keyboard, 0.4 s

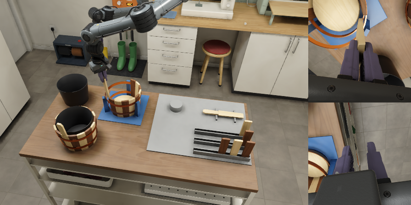R -342 875 1445, 0 100 0, 10 0 100, 25. L -273 877 1098, 7 100 5, -83 8 -56, 10. Base. Camera 1155, 1 69 72, 100 -1 0

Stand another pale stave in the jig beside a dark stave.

L> d4 f69 s4 l1 x3
